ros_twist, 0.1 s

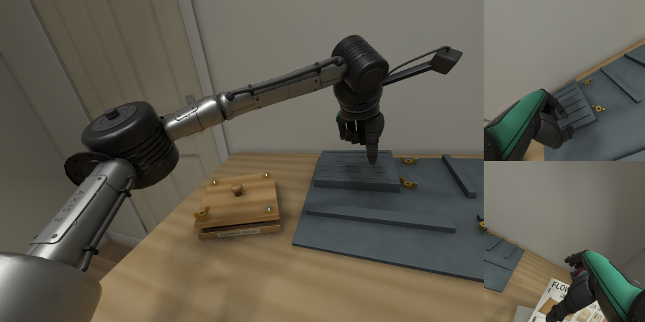R 449 -341 338, 43 0 -90, 90 0 43, 96, tips 15 -12 123, 21 106 124, 4 106 125, -13 107 122, -28 104 102. L 689 135 101, 3 -10 -99, -96 -29 0, 7, tips 16 -30 123, 16 -61 124, 6 -44 74, -10 -40 66, -21 -39 59. Base. Head 39 11. Camera 217 58 333, 67 62 -42, 60 -78 -19

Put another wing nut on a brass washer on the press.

right_twist: {linear: {x: 0.000, y: 0.000, z: 0.000}, angular: {x: 0.00, y: 0.00, z: 0.00}}
right_gripper: {position: 0.096}
right_thumb: {thumb_x: 0.000, thumb_y: 0.000, thumb_z: 0.000}
right_index: {index_x: 0.000, index_y: 0.000, index_z: 0.000}
right_middle: {middle_x: 0.000, middle_y: 0.000, middle_z: 0.000}
right_ring: {ring_x: 0.000, ring_y: 0.000, ring_z: 0.000}
right_little: {little_x: 0.000, little_y: 0.000, little_z: 0.000}
left_twist: {linear: {x: 0.095, y: -0.158, z: -0.059}, angular: {x: -0.09, y: 0.01, z: 0.11}}
left_gripper: {position: 0.007}
left_thumb: {thumb_x: -0.008, thumb_y: 0.108, thumb_z: 0.035}
left_index: {index_x: -0.014, index_y: -0.109, index_z: 0.035}
left_middle: {middle_x: -0.004, middle_y: 0.000, middle_z: 0.030}
left_ring: {ring_x: -0.003, ring_y: 0.001, ring_z: 0.017}
left_little: {little_x: -0.001, little_y: 0.000, little_z: 0.012}
cmd_vel: {linear: {x: 0.000, y: 0.000}, angular: {z: 0.00}}
head: {pan: 0.00, tilt: 0.00}
